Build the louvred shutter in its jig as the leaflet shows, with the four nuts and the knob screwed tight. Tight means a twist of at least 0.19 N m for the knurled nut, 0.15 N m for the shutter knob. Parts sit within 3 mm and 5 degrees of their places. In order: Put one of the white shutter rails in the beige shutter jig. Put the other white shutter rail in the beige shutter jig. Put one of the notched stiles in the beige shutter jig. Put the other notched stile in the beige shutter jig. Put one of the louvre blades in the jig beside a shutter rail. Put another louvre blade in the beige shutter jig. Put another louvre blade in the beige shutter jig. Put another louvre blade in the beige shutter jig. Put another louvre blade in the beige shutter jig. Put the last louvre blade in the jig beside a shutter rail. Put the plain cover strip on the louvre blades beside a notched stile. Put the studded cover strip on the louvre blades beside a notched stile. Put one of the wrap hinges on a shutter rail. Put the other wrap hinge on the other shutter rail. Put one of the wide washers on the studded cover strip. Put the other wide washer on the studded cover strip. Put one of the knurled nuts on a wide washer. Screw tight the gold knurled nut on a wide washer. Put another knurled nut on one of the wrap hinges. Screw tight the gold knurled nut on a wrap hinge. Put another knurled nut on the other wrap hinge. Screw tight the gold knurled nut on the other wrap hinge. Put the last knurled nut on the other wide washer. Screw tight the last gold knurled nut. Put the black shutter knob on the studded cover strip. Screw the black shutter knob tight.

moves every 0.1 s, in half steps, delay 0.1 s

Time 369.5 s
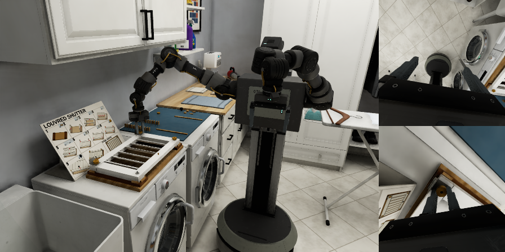C521 R426653613500600500590500543023e469546643 L574591475500600500408500539110e617534526

hold
R500498500500454500514e506486485
R502498500500408500507
R502500502500382500500
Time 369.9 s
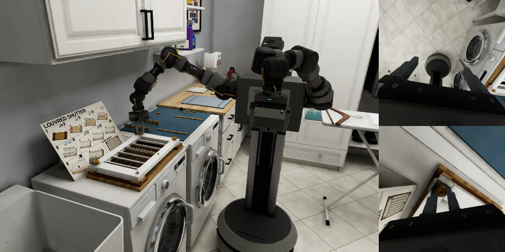C521 R426653613500600500587500549023e470546642 L574591476500600500408500539110e617534526

R502500502500382500500
R502500502500382500500e510478465
R502498502500382500500
R502500504500382500500
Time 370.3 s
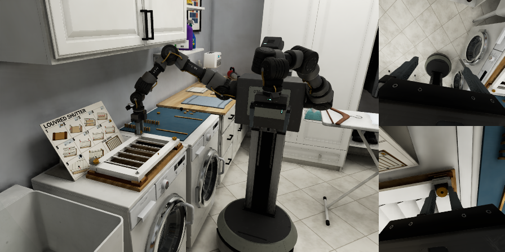C521 R426653613500600500522500597030e471541636 L574591475500600500408500539110e617534526

R502500502500398500487
R500500500500478500500
R500498498500566500500
R500498498500616500500e494512532
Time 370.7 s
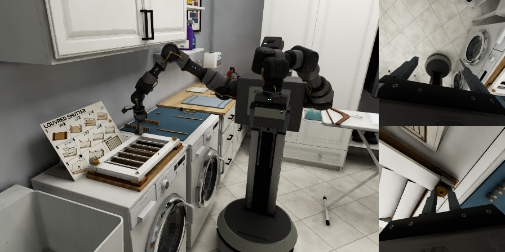C521 R426653614500600501464499593025e473539631 L574591475500600500408500539110e617534526

R500498498500626500500
R500498498500628502490
R498498496500628502500
R498498498500628500500e490522531
